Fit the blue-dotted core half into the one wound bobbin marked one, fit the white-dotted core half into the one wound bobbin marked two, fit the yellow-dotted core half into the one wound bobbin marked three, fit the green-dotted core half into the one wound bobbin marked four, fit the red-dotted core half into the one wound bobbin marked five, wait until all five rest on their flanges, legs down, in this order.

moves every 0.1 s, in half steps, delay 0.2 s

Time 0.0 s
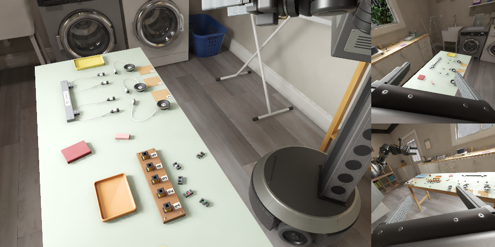C542 R572585541449514415414503552110e651612624 L519552400416529545554538575110e619559331

hold
L500504500501498498500
L498510499501496496500
L492532497505490486500
L486560495508480474500
L479596492511470464500
L474622492511462459500
L471638489513456458500
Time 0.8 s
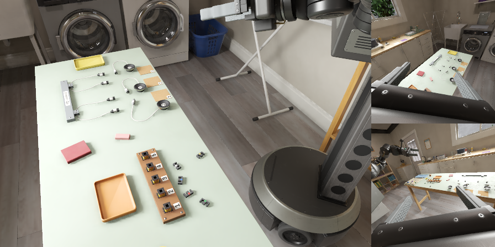C542 R572585541449514415414503552110e651612624 L518558399416535541552531580110e617558331

L469644488511452459500
L468646487512450462500
L468644487511448464500
L469646488510446465500
L469646488507446469500
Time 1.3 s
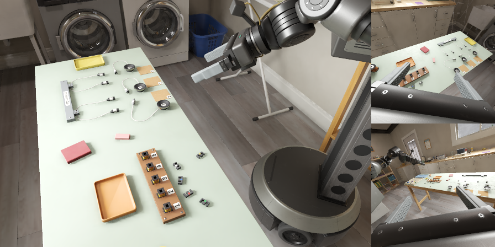C542 R572585541449514415414503552110e651612624 L511590397421559517526507596110e599555335

L469644488505444472500
L471640489506442475500e391556568
L476620493503448478500e407542567
L482588495501460484500e432522552
L491554496499474492500e455508537
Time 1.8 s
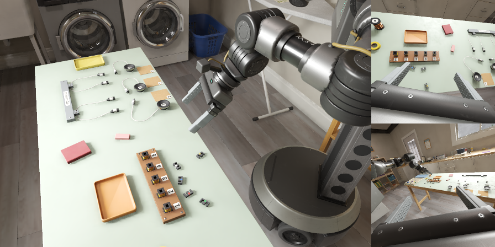C542 R572585541449514415414503552110e651612624 L503624394438577490482498598110e572567347

L497526498e477500518
Le491496509
L501502498
L500502500501500498500
Le499492502
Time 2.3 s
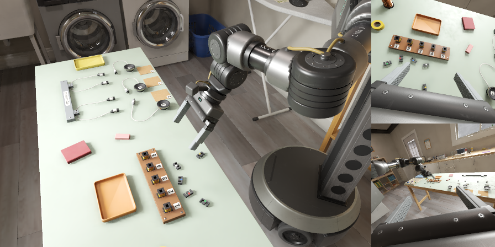C542 R572585541449514415414503552110e652612624 L501638393446582478462500593110e562569355

hold
hold
hold
L501500498500500500460
L501502498503496502460
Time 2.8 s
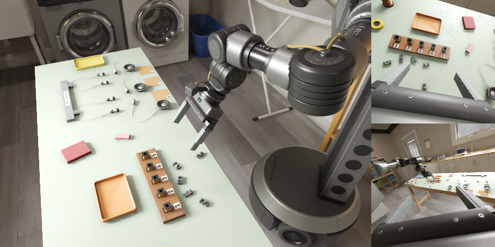C542 R572585541449514415414503552110e651612624 L501638393447582478462500593110e562568355

L500502497509488504460
L500504493523470509460
L500508486540450513460
L502514477555432516468
L499518470565420519500
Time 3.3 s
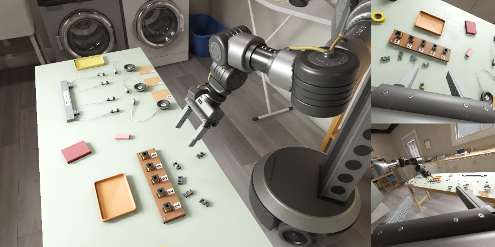C542 R572585541449514415414503552110e651612624 L501638392446582480451490587061e563568354

L500520468572412519500
L499518467573410517500
L500518468573410514500
L500518468573412514500
L501520467572412512500
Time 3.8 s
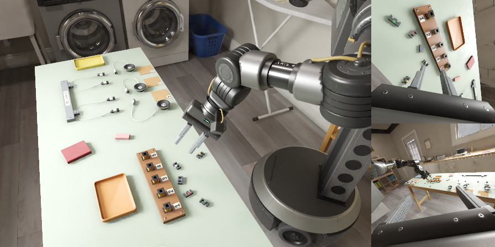C542 R572585541449514415414503552110e651612624 L501643385445583488417448519037e573567346

L501520464575412508500
L500522466574412506500
L499522467575412504500
L498524472572414502500
L498524474566420500500
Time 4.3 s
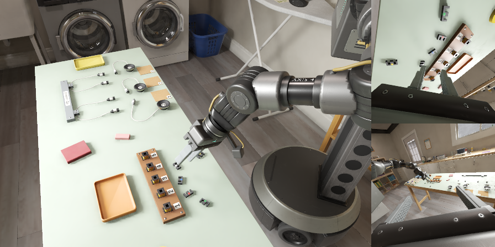C542 R572585541449514415414503552110e651612624 L501648377444583498442458430037e582565341

L497524481554436499500
L496520488537456499500
L497518493522476501500
L497512498510488500500
hold
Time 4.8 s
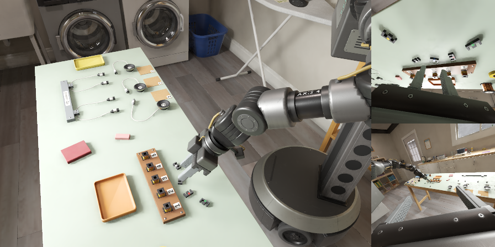C542 R572585541449514415414503552110e651612624 L500654372443582504489498401037e585564340

L500504503
hold
L500502500
hold
hold
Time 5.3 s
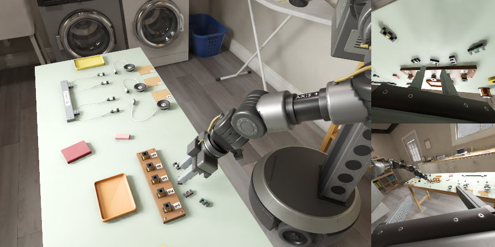C542 R572585541449514415414503552110e651612624 L500655372443582505492500400037e585565340

hold
L499508502
L496516502
L494524501499498502500
L493526500
L494524501
L494518501500500500463
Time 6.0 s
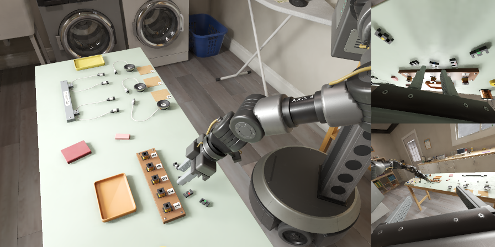C542 R572585541449514415414503552110e651612624 L499658372443582504493500400037e583566341

L498512499
L500506500
hold
hold
hold
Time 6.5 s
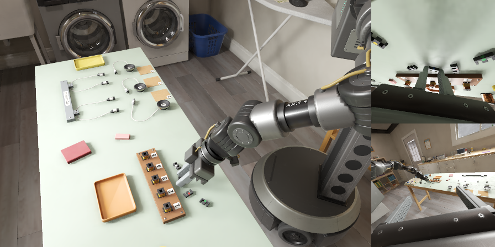C542 R572585541449514415414503552110e651612624 L498662372443582504493500400024e581568342

hold
L500492500
L498484499497502500500
L498468496486514502500
L498458489469532505500
L497454481448554508500
L496456475430572509500
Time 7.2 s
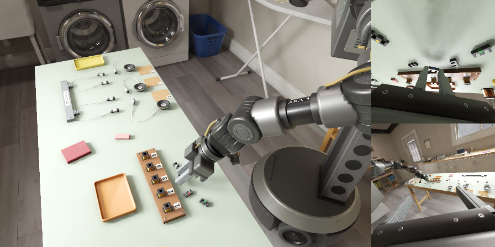C542 R572585541449514415414503552110e651612624 L498658372442581503487494401024e582567341

L494466467418580509500
L494478464411584508500
L494488464406586505500
L495492462404584501500
L493492461402582497500
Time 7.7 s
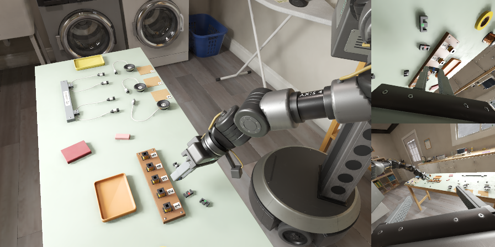C542 R572585541449514415414503552110e651612624 L496650365435575492439442446024e586564339

L493494461401578494500
L492496463399576490500
L492500463399574488500
L491506464398570485500
L491510467402564483500
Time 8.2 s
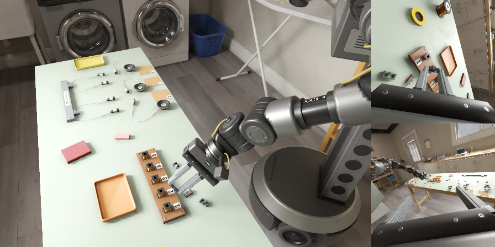C542 R572585541449514415414503552110e651612624 L495649356429567478432442546024e587563339

L491514474420552485500
L494516481442536489500
L495516489467520494500
L496514495485508497500
L497508498
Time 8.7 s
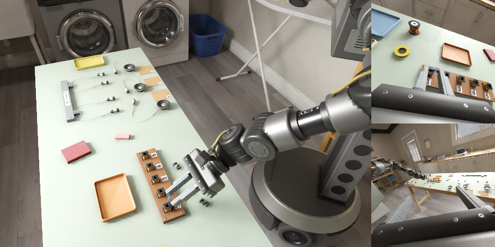C542 R572585541449514415414503552110e651612624 L493652349425558469460497592024e585566340

hold
L499502502
L500502500
L500502500
hold
hold
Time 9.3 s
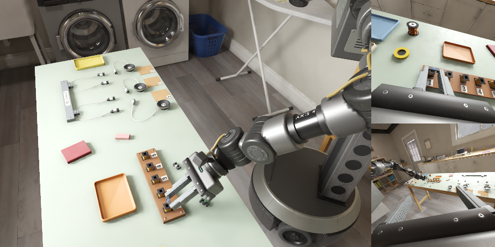C542 R572585541449514415414503552110e651612624 L492653349425558468462500592024e584568340

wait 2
L498502499
L498506499
L497508498
L497508498
L497508498
L498508499
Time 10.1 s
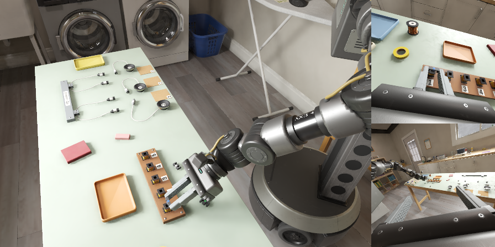C542 R572585541449514415414503552110e651612624 L492654348425558469462500592024e583568341

L498506499
L498506499
L498506499
L500508500
L500508500
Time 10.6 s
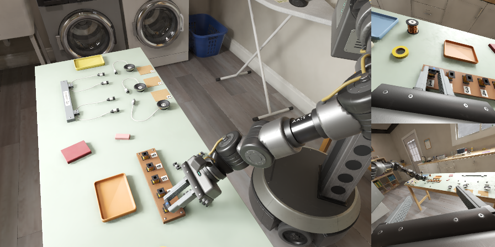C542 R572585541449514415414503552110e651612624 L491656348425558468462500592024e582569341

L500506500
hold
hold
L502500501500500500515
L502500501500500500513
hold
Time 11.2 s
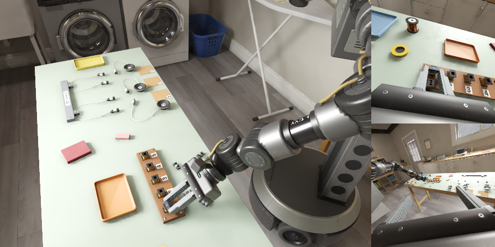C542 R572585541449514415414503552110e651612624 L491658348425558469462500592024e582570341

L500500500
L500498500
L504488505
L509474516502498497500
L512464545507492490500
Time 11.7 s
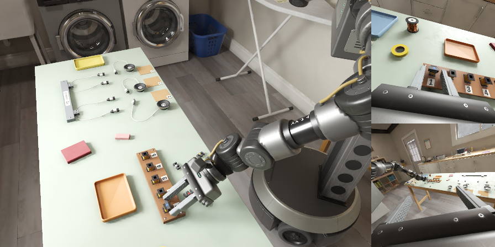C542 R572585541449514415414503552110e651612624 L492657348425558469462500592037e582570341

L518458576511486484500
L520460597513482478500
L517470605513482475500
L513484607513480475500
L507504608513478475500e394540582
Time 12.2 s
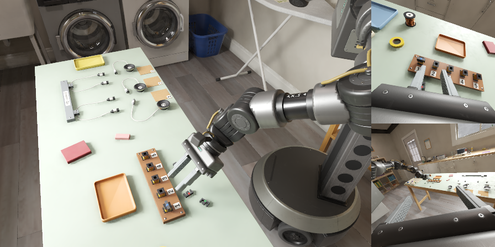C542 R572585541449514415414503552110e651612624 L495649363434568467454498589037e581568342

L504520606511476474500e386534596
L500526576507480480500e412518580
L500530539504488488500e452508547
L500526510e481498521
L500518500e492498511
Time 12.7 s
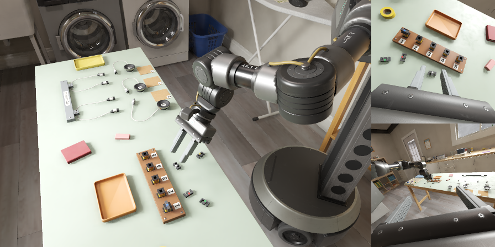C542 R572585541449514415414503552110e651612624 L496652385453581465440500580037e559576359

L501510498
hold
hold
L500500500
hold
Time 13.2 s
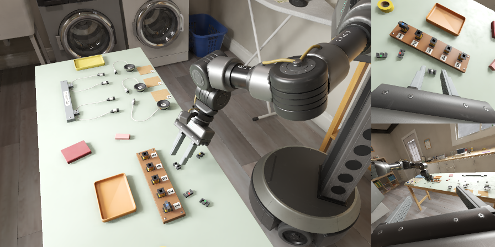C542 R572585541449514415414503552110e651612624 L496655386454582465439500579037e557576361

L500500500
hold
L500502500
L498510499
L496518495
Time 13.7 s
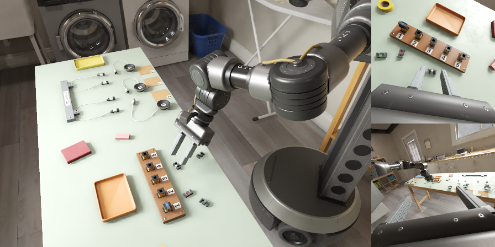C542 R572585541449514415414503552110e651612624 L496655386454582465439500579037e557576361

L496526495
L496526495500498500500
L498522496
L497514498500500500463
L498510499
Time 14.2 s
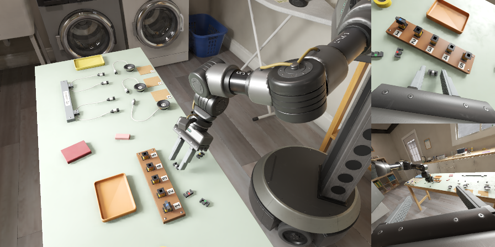C542 R572585541449514415414503552110e651612624 L496660385455582465439500579037e557578361

hold
hold
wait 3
L500496500
L500490500500494500500
L500482500500472500500e470494533
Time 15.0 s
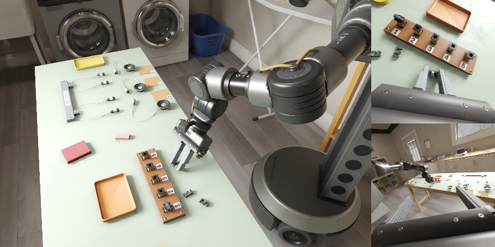C542 R572585541449514415414503552110e651612624 L495662384455582465439500579024e557579362

L502480501500450500500e445482561
L502486501500434500500e426458588
L501492498498426499500e422446604
L501492496498422499500e427446615
L503494495498412499500e435458621
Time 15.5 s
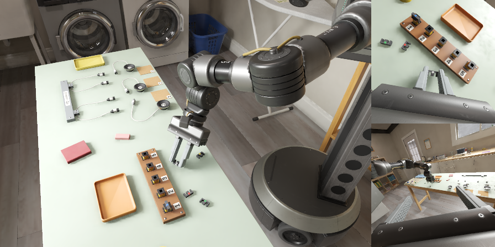C542 R572585541449514415414503552110e651612624 L496659385468582453417499555024e549575371

Re500500500 L505496496498402499500e445474627
L504502498497404500500e457500624
L502506501497420500500e473516608
L502514501500450500500
L499512502502478501500
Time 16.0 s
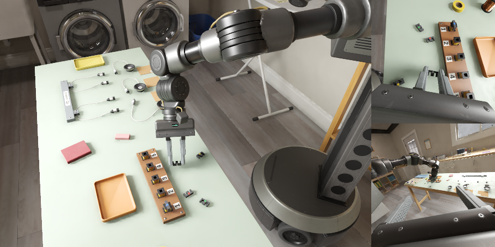C542 R572585541449514415414503552110e651612624 L497659384509582443401500485024e534567398

L500512500
L501510498
hold
hold
hold
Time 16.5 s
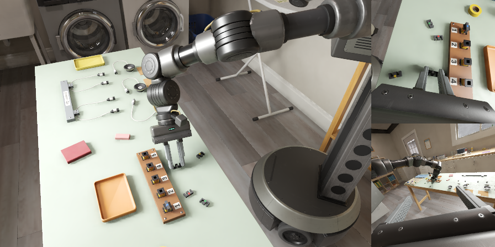C542 R572585541449514415414503552110e651612624 L497662384517582446405500470024e532571408

L500502500500500500515
L500502500500500500513
hold
hold
hold
L502498501503500500500
